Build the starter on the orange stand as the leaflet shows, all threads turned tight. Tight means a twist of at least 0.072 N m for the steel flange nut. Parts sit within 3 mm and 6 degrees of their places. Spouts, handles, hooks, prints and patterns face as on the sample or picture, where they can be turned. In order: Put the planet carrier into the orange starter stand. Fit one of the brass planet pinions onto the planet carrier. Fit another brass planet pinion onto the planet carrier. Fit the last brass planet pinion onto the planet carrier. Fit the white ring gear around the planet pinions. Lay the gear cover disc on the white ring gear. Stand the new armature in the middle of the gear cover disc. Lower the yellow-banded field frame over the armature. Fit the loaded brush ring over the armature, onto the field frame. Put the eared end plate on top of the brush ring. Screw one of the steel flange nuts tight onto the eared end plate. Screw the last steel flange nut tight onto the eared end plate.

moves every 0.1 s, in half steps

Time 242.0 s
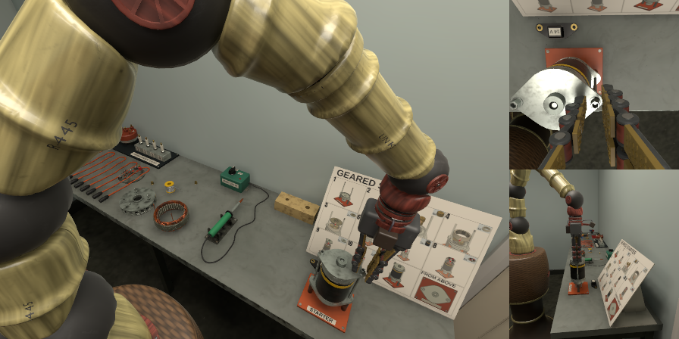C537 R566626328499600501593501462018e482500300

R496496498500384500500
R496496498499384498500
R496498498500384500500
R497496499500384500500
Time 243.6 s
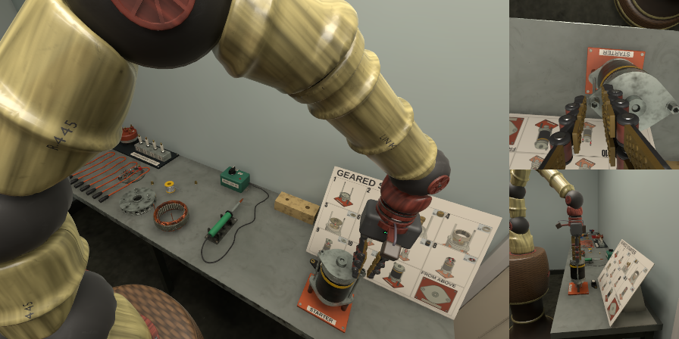C537 R566626328500600501405499530018e482500300

R497496499499384498500
R496498500500384500500
R498496501500386500500
R498496501500386500500
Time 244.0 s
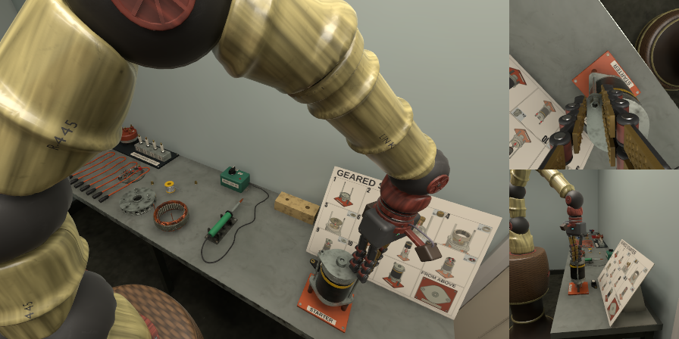C537 R566626328500600501412500452018e482500300

R497496499500384500500
R494496499500408500500
R494496499502452499500
R497496499502486499500
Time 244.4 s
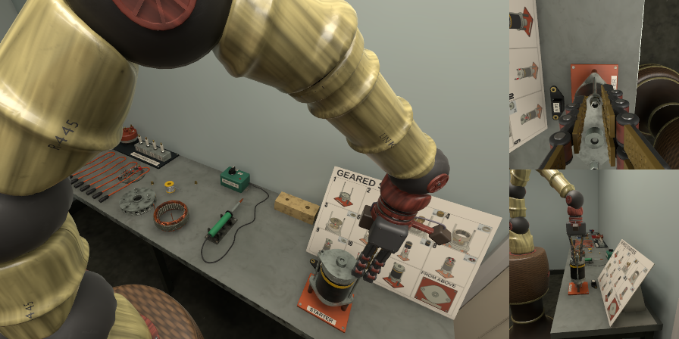C537 R566626328500600500455500411018e482500300

hold
hold
R497498499
hold
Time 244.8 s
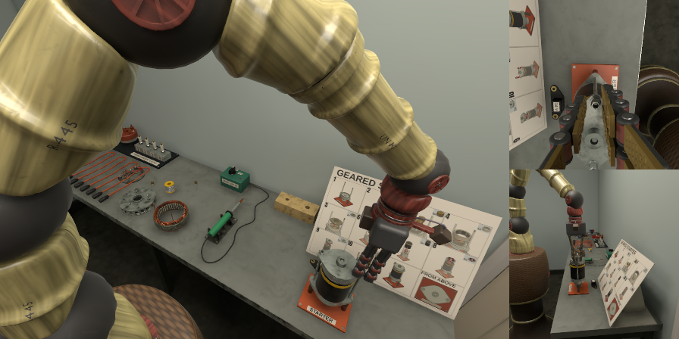C537 R566626328500600501456501410018e482500300

hold
R497498499
hold
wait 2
R496496498500500500481
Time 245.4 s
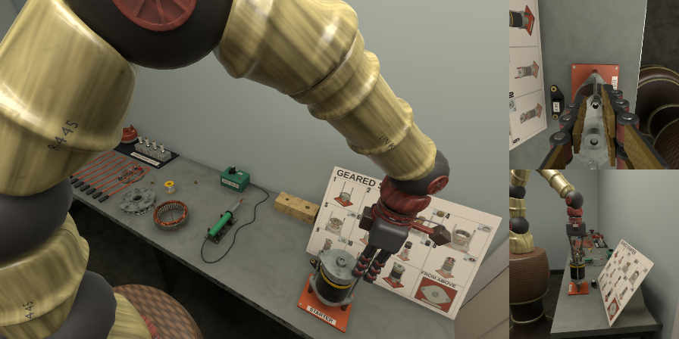C537 R566626328500600501456501410018e482500300

hold
hold
hold
hold
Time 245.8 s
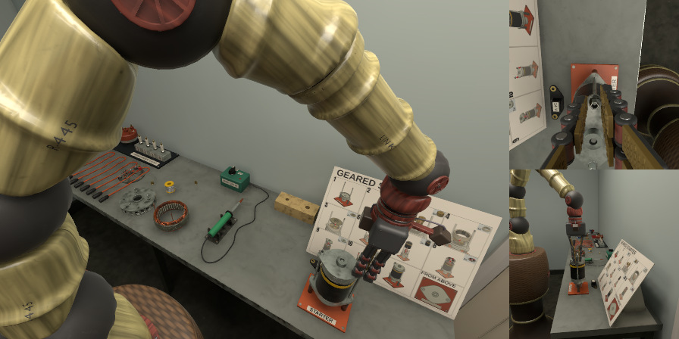C537 R566626328500600501456501410013e482500300

hold
R497496499
hold
hold
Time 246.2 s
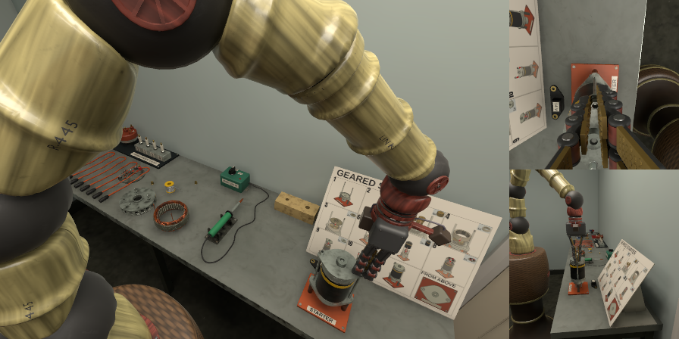C537 R566626328500600501456501410007e482500300

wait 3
R497494499
hold
hold
R499494498499544498500
R499494498500588500500
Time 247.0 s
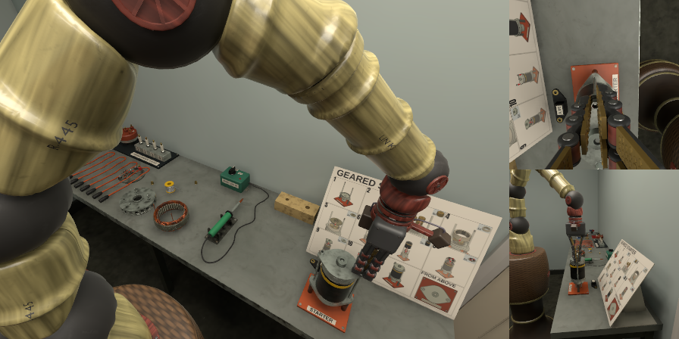C537 R566626328500600501448501414006e482500300

R498494497500612500500
R498494497500612500500
R498494497500614500500
R498494497498614501500
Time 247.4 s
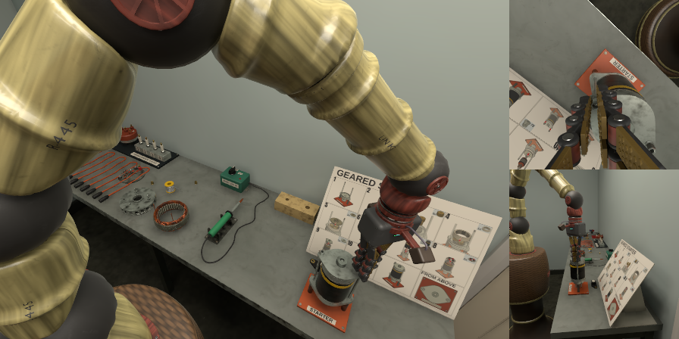C537 R566626328500600501401500486006e482500300

R498494497498614501500
R496494498500614500500
R496494498500614500500
R496494498500614500500
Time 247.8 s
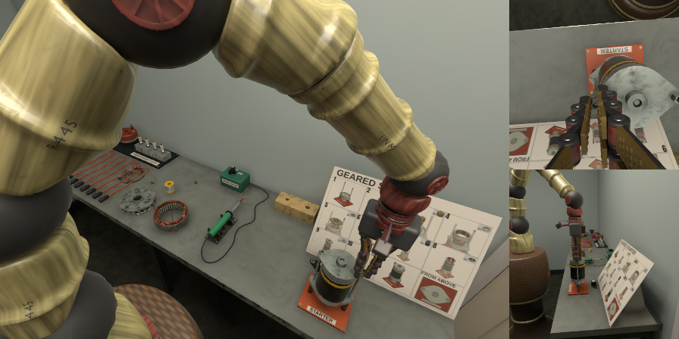C537 R566626328500600501415500553006e482500300

R496494498500614500500
R496494498500614500500
R496494498500612500500
R496494498500612500500
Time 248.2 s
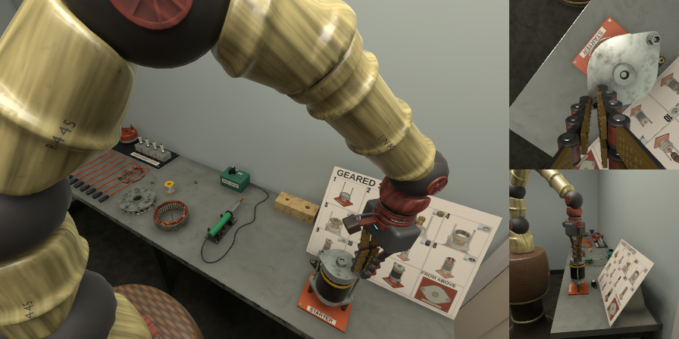C537 R566626327500600501477499597006e482500300

R496494498500614500500
R497494499500614500500
R496494500500614500500
R497494499500610500500
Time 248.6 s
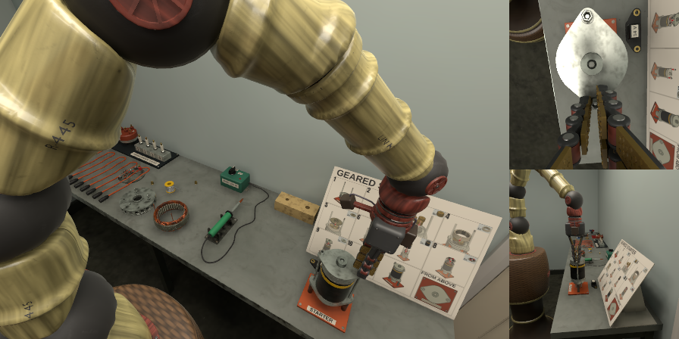C537 R566626327500600500561500579006e482500300

R497494499500592500500
R497494499500570500500
R497494499500558500500
R497494499500556500500
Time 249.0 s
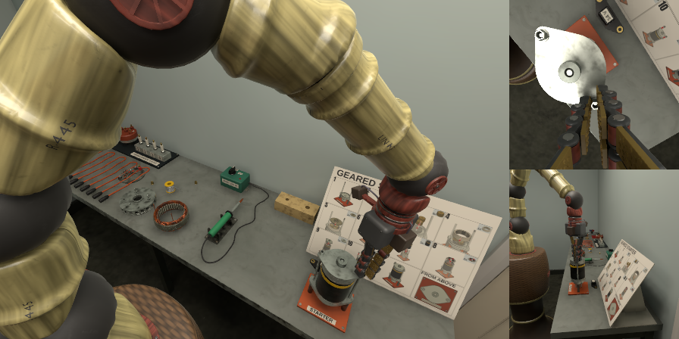C537 R566626328500600501592500540006e482500300

R497494499500556500500
R497494499500556500500
R497494499500556500500
R497494499500554500500
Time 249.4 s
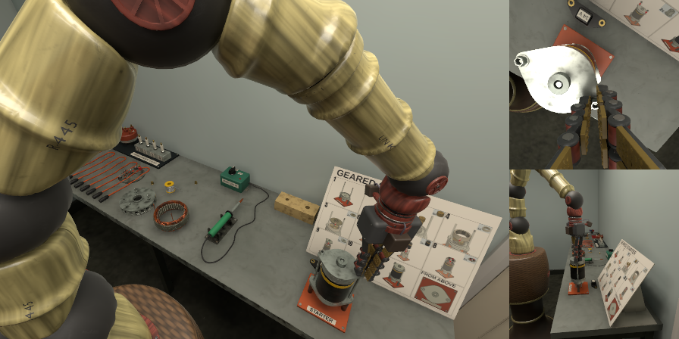C537 R566626328499600501600501503007e482500300

R497496499500488500500
hold
hold
hold
hold
